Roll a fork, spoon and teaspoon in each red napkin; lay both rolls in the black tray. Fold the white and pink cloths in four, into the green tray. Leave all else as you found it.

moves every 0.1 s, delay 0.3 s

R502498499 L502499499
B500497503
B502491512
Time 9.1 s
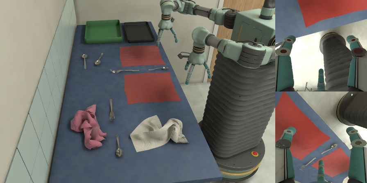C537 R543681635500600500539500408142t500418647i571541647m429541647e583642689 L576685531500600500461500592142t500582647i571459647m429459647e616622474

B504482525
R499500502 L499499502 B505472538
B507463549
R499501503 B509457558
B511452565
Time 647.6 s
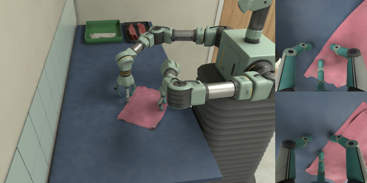C537 R481714522501600497595498468056t500464647i531518647m468519647e526645577 L536714500499600500425500434056t500536646i531482646m469481647e538640432

hold
Lt500495500i496502500m504503500
hold
L501501499t500495500i496502500m504503500
Lt500495500i496502500m505502500
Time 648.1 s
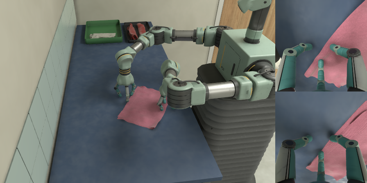C537 R481713522502600493595496468056t500464647i531518647m468518647e527646578 L537714501499600501425500434055t500535646i531482646m470482647e538640432

Lt500495500i496502500m505502500
Lt500495500i496502500
Ri503500500 Lt500495500i496502500m505502500
R501501500 Lt500495500i496502500m505502500
Lt500495500i496502500m505502500
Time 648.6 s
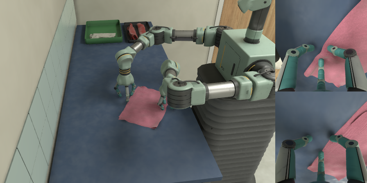C537 R481713522502600493595496468056t500464647i531518647m468518647e527646578 L536714501499600501425500434042t500527647i525486646m473485647e538640432

Ri502500501 Lt500495500i496502500m505503500
Lt500495500i496502500m501500500
Lt500495500i496502500
Ri502499501 Lt500494500i496503500
Lt500494500i496503500
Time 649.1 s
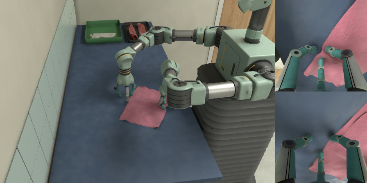C537 R481713522502600493595496468057t500464647i532519646m468518647e527646578 L536714501499600501425500434031t500521647i519489646m476487647e538640432

Lt500494500i496503500
Lt500494499i496502500
Ri501499501 Lt500494499i496502500
Ri501498501 Lt500494500i496502500
Lt500494500i496503500
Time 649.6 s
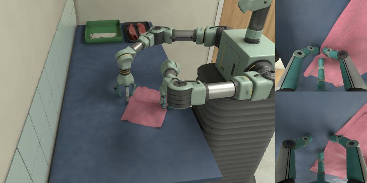C537 R481713522502600493595496468057t500464647i532519646m468518647e527646578 L536714500499600500425500434022t500513647i514492647m475486647e538640432

Lt500500499i495503499
Li494504499
Li494504499
Li495503500
Li495503500
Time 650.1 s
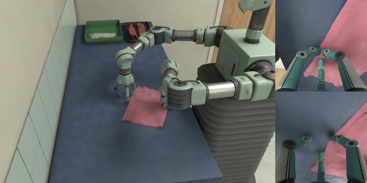C537 R481713522502600493595496468056t500464647i531519647m468518647e527646578 L536714500499600500425500434018t500510647i510495647m474485647e538640432

Li494503499
Lt500493497i491505494m510505497
Ri502498500 Lt500486492i483510486m520510491
Lt500481488i478513480m526514486
Lt500482490i481514483m519510490
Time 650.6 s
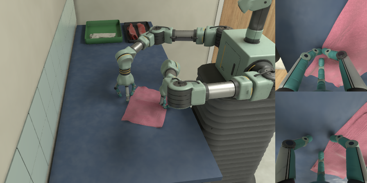C537 R481713522502600493595496468056t500464647i531518647m468518647e527646578 L537714500499600501425500434013t500511647i503498647m474486647e538640432

Lm518509490
Ri501497501
hold
L501500500m518510490
hold
hold
hold
Ri501497500
hold
L500500500
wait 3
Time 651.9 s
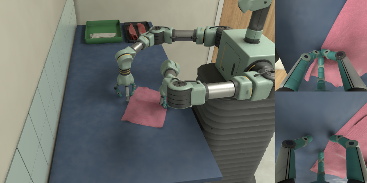C537 R481713522502600493595496468056t500464647i531518647m468518647e527646578 L536714501499600500425500434004t500507645i498497644m483491644e538640432

hold
hold
Ri501496500
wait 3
R501499500
R501497500502500501500
R502494500503500501500i501498501
R504492499504500501500i500501500
R507492501504500501500i499503500
R510495503503500501500
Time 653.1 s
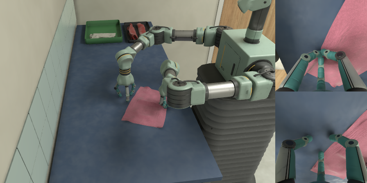C537 R481713522501600494595497468056t500464647i532515647m468518647e527646578 L536714501500600500425500434003t500507645i498497644m484490644e538640432

R511496503503500501500
R510497503
hold
hold
hold
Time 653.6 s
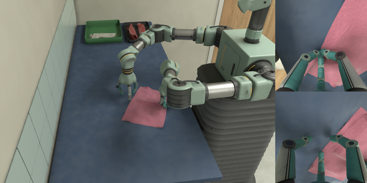C537 R485711523500600500595500468056t500464647i531518647m468518647e527643579 L536714501500600500425500434003t500507645i498497644m484490644e538640432

R504499498500501500500
R508500496
R512500495500503500500
R514500494500504500500
R514501494500504500500
R513503494500503500500
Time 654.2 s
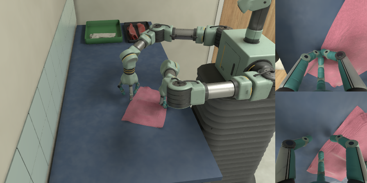C537 R487711522500600500594500467056t500464647i531518647m468518647e527643580 L536714501500600500425500434003t500507645i498497644m484490644e538640432

R508506496
R504507498
R502505499
hold
hold
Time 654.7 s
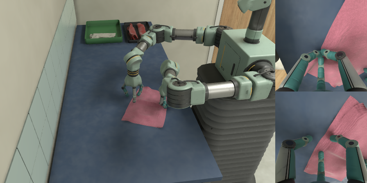C537 R491713520500600500593500463056t500464647i531518647m468518647e527645581 L536714501500600500425500434003t500507645i498497644m484490644e538640432

R502502499
R504502498m501500500
R506502498i499501500
R508502497m500501500
R508501497i500502501
R508501497i500503501m499502500
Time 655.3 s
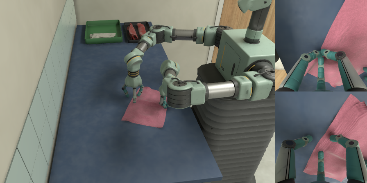C537 R492714520500600499593500462055t500464647i531517646m469517647e527645581 L536714501500600500425500434003t500507645i498497644m484490644e538640432

R507501498i501503501m499503500
R506501498
Ri502503501
R503501499m499502501
hold
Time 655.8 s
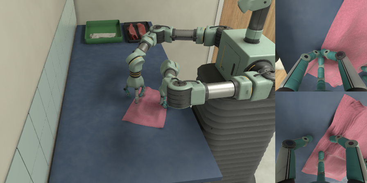C537 R494714519500600500593500463054t500464647i530517646m469518646e527645581 L536714501500600500425500434003t500507645i498497644m484490644e538640432

hold
Ri503503502
Rt500505500i497498501m503498501
Rm504497500
Rt500505500i496497500m504497500
Rt500505500i495497500m505497500
Rt500505500i495497500m504497500
Rt500505500i495498500m505497500
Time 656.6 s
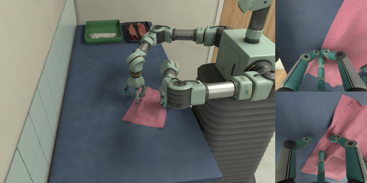C537 R495714519500600500593500463050t500468647i529517647m471517647e527645581 L536714501500600500425500434003t500507645i498497644m484490644e538640432

Rt500505500i495498500m505497500
Rt500505500i495498500
Rt500505500i496498500m505498500
Rt500505500i496498500m505498500
Rt500505500i496498500m504498500
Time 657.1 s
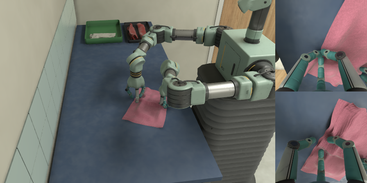C537 R495714519500600499593500463036t500475647i523513647m476514647e527646581 L536714501500600500425500434003t500507645i498497644m484490644e538640432

Rt500505500i496498500m504498500
Rt500505500i496498500m504498500
Rt500505500i496498500m504498500
Rt500505500i496498500m504498500
Rt500505500i496498500m504498500
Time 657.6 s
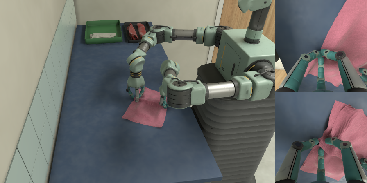C537 R495714518500600499593500463023t500483647i518510646m482511646e527646581 L536714501500600500425500434003t500507645i498497644m484490644e538640432

Rt500506500i496497500m504498500
Rt500506499i496497500m504497500
R502502500t500506499i496497500m504497500
Ri495497500m505496500
Rt500502499m500499499
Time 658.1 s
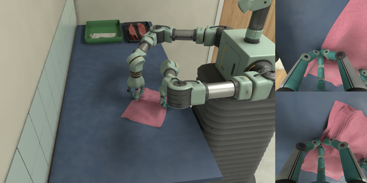C537 R495714519500600499593500463010t500491647i513508647m487509647e527645581 L536714501500600500425500434003t500507645i498497644m484490644e538640432

Rt500507496i493496496m507495496
Rt500515492i484491490m516490490
Rt500521488i477487484m524486484
Rt500520488i480489485m523485483
Rt500519488
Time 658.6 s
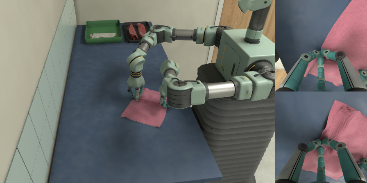C537 R495713519500600499593500463006t500492647i511506647m488507647e527645581 L536714501500600500425500434003t500507645i498497644m484490644e538640432

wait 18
R502500500 L501498499
R502499500
R502498500 L500497500
R501497500 L500496500
R501496500 L501495500
R502495499 L501494500
R502493499 L501494500
R502492499 L501493500
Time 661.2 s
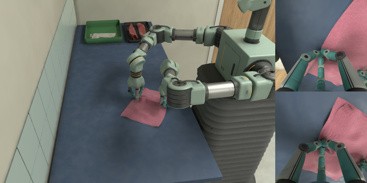C537 R495714519500600500593500463000t500496646i506503644m491508646e527645581 L536714501500600500425500434003t500507645i498497644m484490644e538640432

R502490499 L501491499
R502489499 L500489499
R502487499 L500487499
R502486499 L500486500
R503485499 L500485500
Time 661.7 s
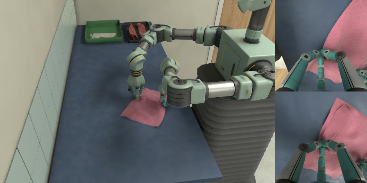C537 R495711519500600500593500463000t500496646i506503644m491508646e527644581 L536711501500600500425500434003t500507645i498497644m484490644e538638432

R503486499 L500486500
R502490499 L500490500
hold
hold
hold
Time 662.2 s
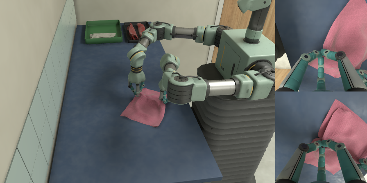C537 R496705518500600500593500463000t500496646i506503644m491508646e527640582 L535705501500600500425500434003t500507645i498497644m484490644e538634432

R504500498
R507500497
R510501496
R511502496
R512503495
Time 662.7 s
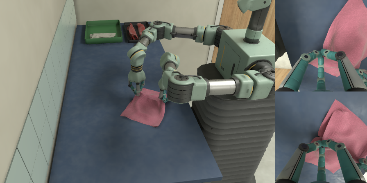C537 R496705518500600500593500463000t500496646i506503644m491508646e527640581 L535704501500600500425500434003t500507645i498497644m484490644e538634432

R512504494
R511506495
R508509496
R505511498
R503511499
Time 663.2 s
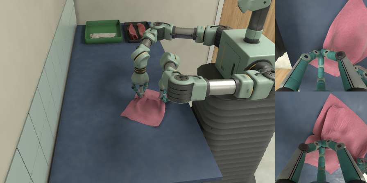C537 R501706516500600500593500463000t500496646i506503644m491508646e527641581 L535704501500600500425500434003t500507645i498497644m484490644e538634432

R502509500
R501507500
R501504499
R501501499
hold
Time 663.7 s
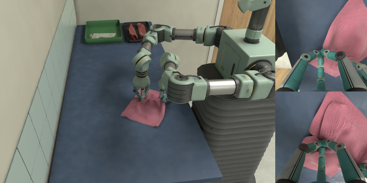C537 R502712516500600500593500463000t500496646i506503644m491508646e527645581 L535704501500600500425500434003t500507645i498497644m484490644e538634432

hold
Rt500515490i483491488m519486486
Rt500500497i497499496m506494495
Rt500482500i513508501m490503500
Rt500479501i518511503m484507501
Rt500478501i518512503m483509502
Rt500489500i510506501m490506501
Rt500496500i504502500
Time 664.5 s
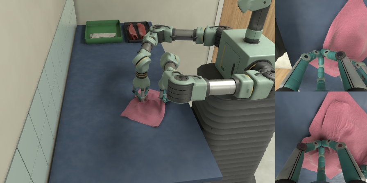C537 R502712515500600500593500463004t500491645i509504643m490506645e527645581 L535704501500600500425500434003t500507645i498497644m484490644e538634432

hold
hold
Rt500501500
hold
hold
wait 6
